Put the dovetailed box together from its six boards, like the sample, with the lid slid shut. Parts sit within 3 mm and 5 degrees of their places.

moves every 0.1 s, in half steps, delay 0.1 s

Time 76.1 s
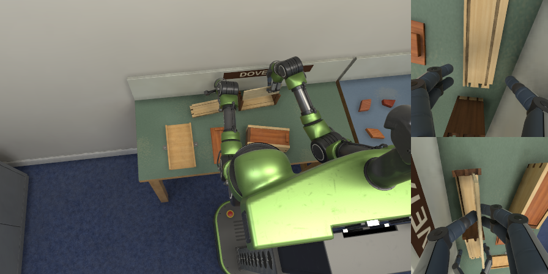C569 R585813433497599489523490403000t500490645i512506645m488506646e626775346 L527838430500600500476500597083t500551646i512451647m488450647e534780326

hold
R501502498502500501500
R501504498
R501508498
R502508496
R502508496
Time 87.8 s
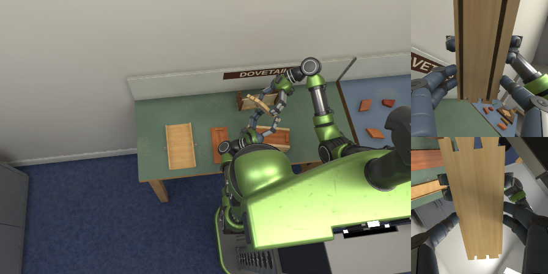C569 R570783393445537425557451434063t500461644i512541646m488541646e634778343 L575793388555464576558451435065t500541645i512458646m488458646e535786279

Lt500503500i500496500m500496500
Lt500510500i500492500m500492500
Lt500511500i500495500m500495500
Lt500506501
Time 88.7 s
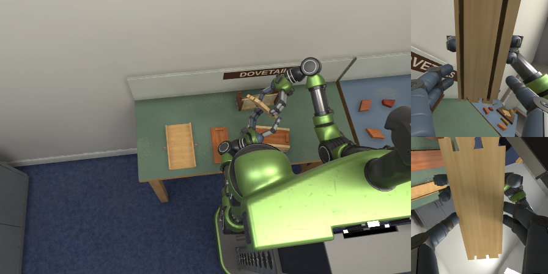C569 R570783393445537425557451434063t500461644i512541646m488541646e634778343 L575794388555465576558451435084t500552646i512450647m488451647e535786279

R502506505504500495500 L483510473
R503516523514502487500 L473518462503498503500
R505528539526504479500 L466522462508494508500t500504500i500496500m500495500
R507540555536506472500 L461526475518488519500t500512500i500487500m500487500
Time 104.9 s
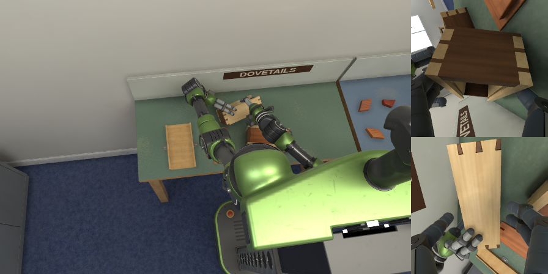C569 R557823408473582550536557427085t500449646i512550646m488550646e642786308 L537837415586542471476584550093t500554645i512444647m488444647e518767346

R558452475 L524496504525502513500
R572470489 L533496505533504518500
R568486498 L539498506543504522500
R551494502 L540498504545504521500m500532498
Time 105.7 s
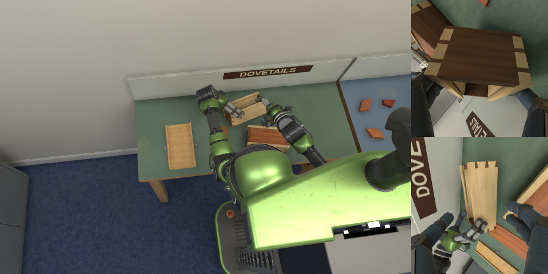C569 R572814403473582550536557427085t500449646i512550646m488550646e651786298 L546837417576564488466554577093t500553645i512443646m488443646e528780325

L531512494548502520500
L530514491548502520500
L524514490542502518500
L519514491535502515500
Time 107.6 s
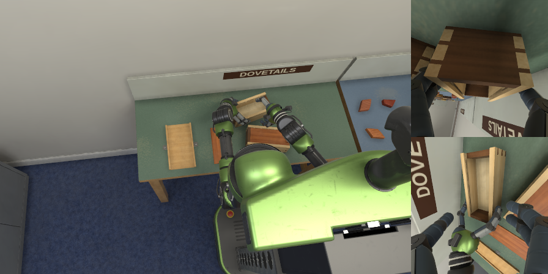C569 R572813404473582550536557427085t500449646i512550646m488550646e651786298 L553841416560577522463502593109t500564645i512437647m488437647e534786302

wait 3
R501500498 L500500500
R499502497
hold
hold
R501498498
hold
hold
Rt500499500i500501500m500501500
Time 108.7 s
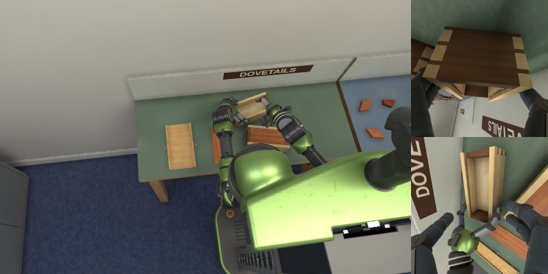C569 R572814404473582550536557427085t500449646i512550646m488550646e651786298 L553841416560577522463502593108t500563645i512438647m488439646e534786302

Rt500493501i500507501m500507501
Rt500485502i500514502m500514502
Rt500481500i500516501m500516501
Rt500483499i500517499m500517499
hold
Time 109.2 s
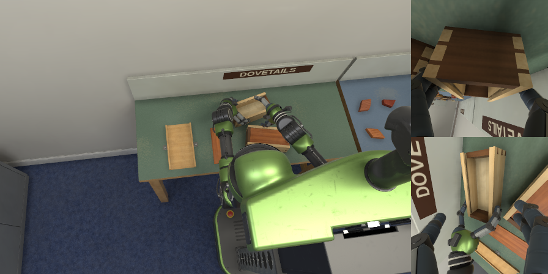C569 R572814404473582550536557427116t500432647i512565648m488566648e651786298 L553841416560577522463502593108t500563645i512438647m488439646e534786302

hold
hold
hold
L495492496
L488482493t500503500i500496500m500496500
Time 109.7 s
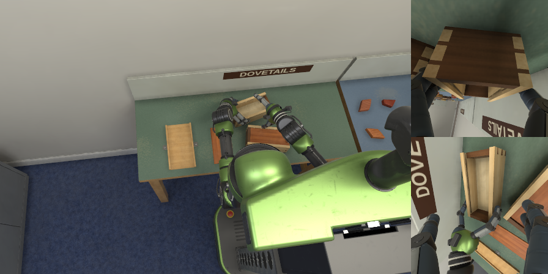C569 R572814404473582550536557427126t500425646i512574647m488574646e651786298 L553841416560577522463502593108t500563645i512438647m488439646e534786302

L481468490t500504500
L476454490m500496500
L473440491501498498500
L466434492499494497500
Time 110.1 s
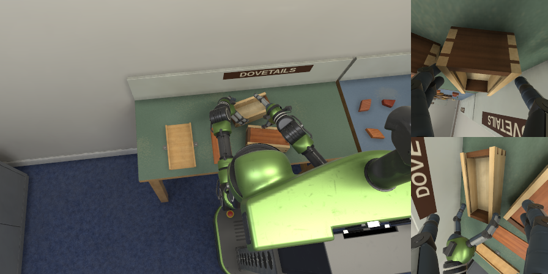C569 R572814404473582550536557427126t500425646i512574647m488574646e651786298 L550835415560577522463502593116t500567645i512434647m488434646e534786301

R493498506496500498500 L449444492498488495500
R480498516492502499500t500504500i500496500m500495500 L428458491498482490500
R452500536480506496500t500512500i500488500m500488500 L404472490497478486500
R426508551467510495500i500488500m500488500 L385480488497474486500
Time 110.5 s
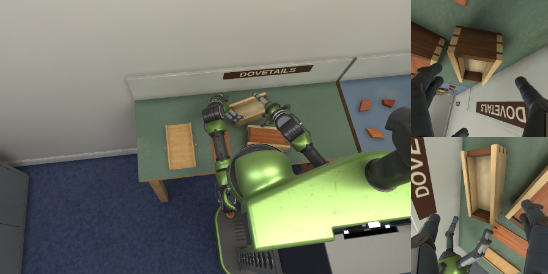C569 R571814405473583549536556425126t500426646i512573647m488573647e649786300 L542827414561575526457504590116t500567645i512434647m488434646e533786299

R401518554460514492500t500510499i500489499m500489499 L375484488498470484500
R391532543456516490500t500510500i500489500m500489500 L373486487498468484500
R391542517455520488500t500511500i500488500m500488500 L380484486498470484500
R396550493458522487500t500511500i500488500m500488500 L384484486497472486500
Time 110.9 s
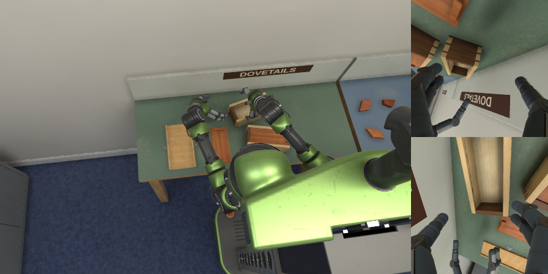C569 R553819414481594528531532411098t500441646i512556647m488556647e632785319 L517823412563568537441512580116t500567645i512434647m488434646e531786300

R406554467462522486500t500511500i500488498m500488498 L385484484497472486500
R414558451468522484500t500511496i500488493m500488492 L383484485500470485500
R423564435472522484500t500511492i500487487m500487487 L386484487500472485500
R433566428476520485500t500512486i500488486m500488486 L396486489499474487500
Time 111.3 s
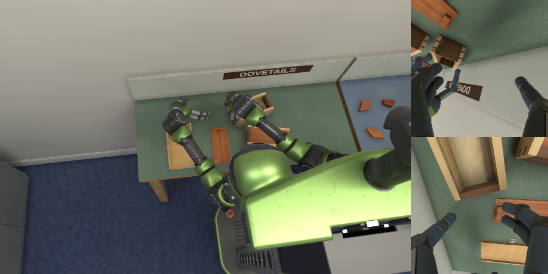C569 R536829408493600507520508402068t500455644i512540643m488540642e613777332 L496820410562562548429519568116t500567645i512434647m488434646e527785302

R450558433483516489500t500512487i500489490m500489491 L417486491499480491500
R468542452491512492500t500511491i500490496m500490496 L440490492500484494500
R486524472495506496500t500511496i500490499m500491499 L469494496
Rt500509499i500495500m500495500
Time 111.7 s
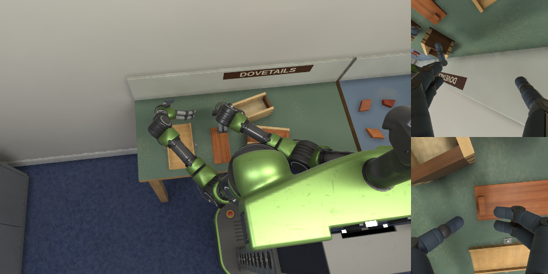C569 R527839398500600498511498401042t500468631i512528631m488528631e601771334 L482819409560559554423523559116t500567645i512434647m488434646e522784305

Ri500496500m500496500 L501496498
Rt500502499i500498499m500498499
Rt500506497i500494498m500494498
R501500498t500501500i500499500m500499500
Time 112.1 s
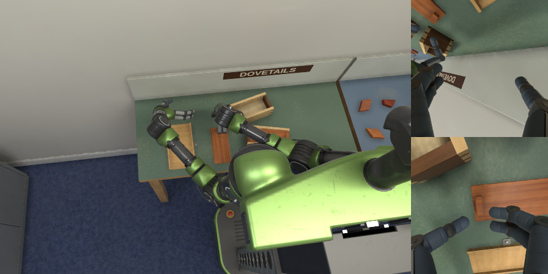C569 R527840397501600497510496401027t500477629i512521630m488522630e600770334 L480818409559558556422524558116t500567645i512434647m488434646e521784305

R501514498
R502532496
R503548497
R503556497
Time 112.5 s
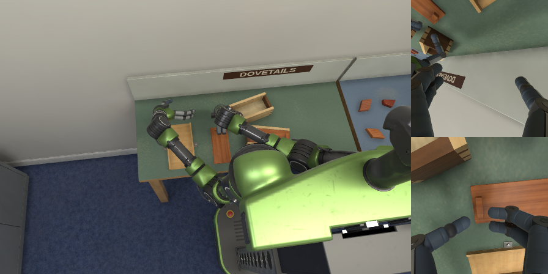C569 R526842397501600497510496401025t500478629i512520631m488520630e599770335 L480818409559558556422524558116t500567645i512434647m488434646e521784305

R503550499
R501540498
R501528498
R501516498
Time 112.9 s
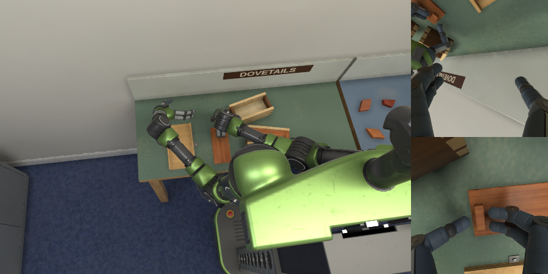C569 R526853397501600496510496401025t500478630i512520631m488521631e597767336 L480818409559558556422524558116t500567645i512434647m488434646e521784305

R503506499
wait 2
R503500497i500501500
R503498497t500504500i500496500m500496500
Rt500505500i500495500m500495500
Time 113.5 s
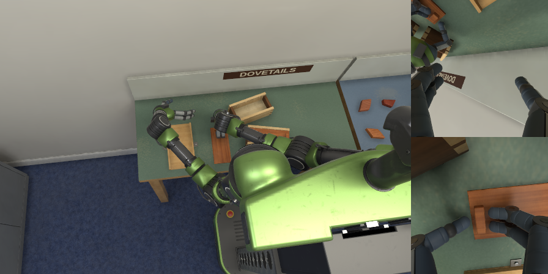C569 R526854397501600497510496401025t500478630i512520630m488520630e596766337 L480818409559558556422524558116t500567645i512434647m488434646e521784305

Rt500505500 L503498499
Rt500505500i500495500m500496500
Rt500505500i500495500m500496500
Rt500505500m500496500
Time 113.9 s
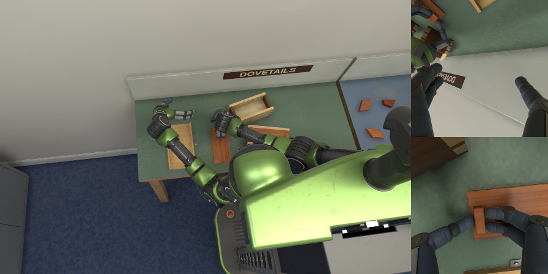C569 R526854396501600496510496401016t500483630i512516630m488516630e596767337 L480818409559558556422524558116t500567645i512434647m488434646e521784306

Rt500501500i500500501m500500501
Rt500507495i500495497m500495497
Rt500514489i500489493m500489493
Rt500519484i500484490m500485490
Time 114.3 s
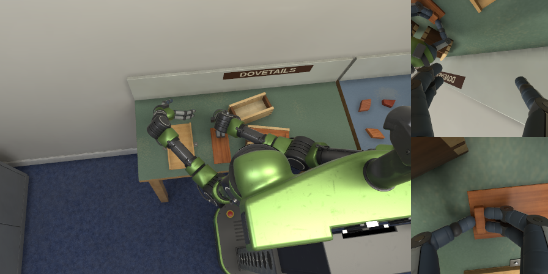C569 R526854397501600497510497401012t500486630i512514631m488514631e596767337 L480818409559558556422524558116t500567645i512434647m488434646e521784306

Rt500519486i500485492m500486492
Rm500486493
R503500499
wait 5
R503496499
R503482499
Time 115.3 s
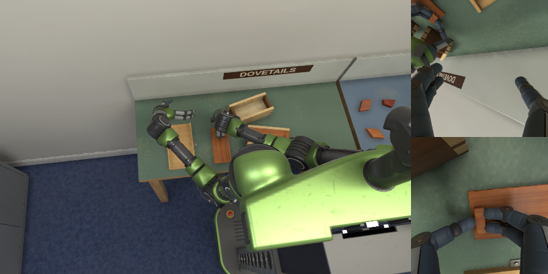C569 R526854397501600497510497401010t500486629i512514630m488514629e596767337 L480818409559558556422524558116t500567645i512434647m488434646e521784306

R503464499
R501452498
R503452497
R503468497
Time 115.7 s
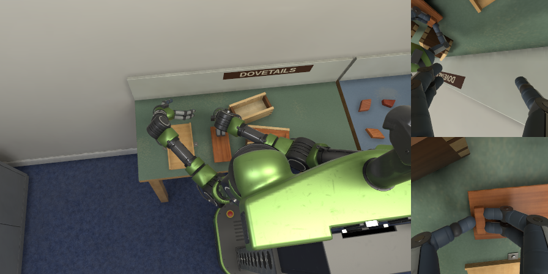C569 R526849397501600497510497401010t500486629i512514630m488514629e598768336 L480818409559558556422524558116t500567645i512434647m488434646e521784306

hold
hold
hold
hold
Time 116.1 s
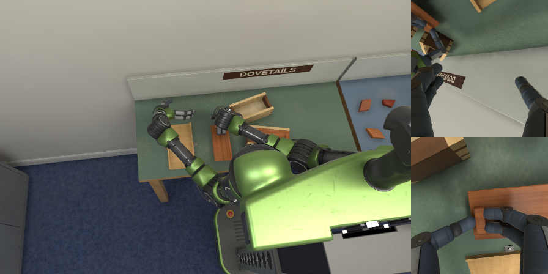C569 R527845397501600497510497401010t500486629i512514630m488514629e599769335 L480818409559558556422524558116t500567645i512434647m488434646e521784306

R508482501500502500500 L518500499499504502500
R516464504500504500500 L537504500500508506500
R528440512500508500500 L570510504497516512500
R539422516500512500500 L596514504497522516500
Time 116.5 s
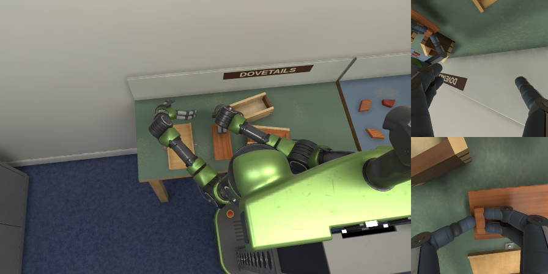C569 R527843397501600497509497400010t500486629i512514630m488514629e600770335 L483819409560559554423523560116t500567645i512434647m488434646e522785305

R549404523500516500500 L611516506499526519500
R559398525500518500500 L613516504499528519500
R569400531500522500500 L615516505499528519500
R576410536501524498500 L620518505499530519500
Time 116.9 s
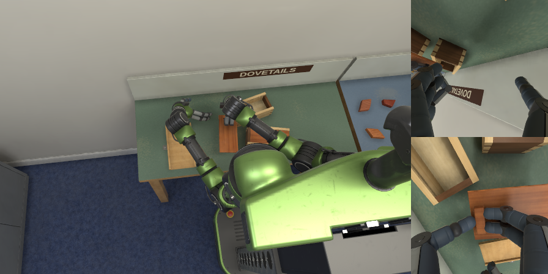C569 R537825402500600497499497400010t500486629i512514630m488514629e605773334 L503822410560568543432515572116t500567645i512434647m488434646e528786302

R581422539501526498500 L621520506500530520500
R583432540501526498500 L623520507500530520500
R589440542500528500500 L623518507502530520500
R593444546500530500500 L623518507502530520500
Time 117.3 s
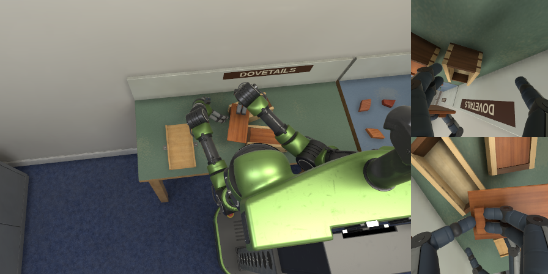C569 R551811409500600498483498402010t500486629i512514630m488514629e610775336 L525826411558575532445507583116t500567645i512434647m488434646e532786298

R599452548501532498500 L615522505503528519500
R603458550501532498500 L604528507502524516500
R602468547501532498500 L580534510501516509500
R602476547501532498500 L558538512500510504500t500496500i500504500m500504500
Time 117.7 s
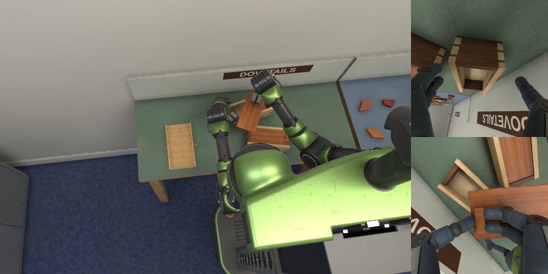C569 R568803418499600498464498407010t500486629i512514630m488514629e615775339 L544831413553581523459501591116t500567645i512434647m488434646e534786298

R603484550501534498500 L541542511t500491502i500506501m500507501
R606490552501534498500 L533544510t500496500i500503500m500503500
R606498552501534498500 L526536506t500490501i500507501m500507501
R604506551501534498500 L517524505t500502500i500500499m500499500
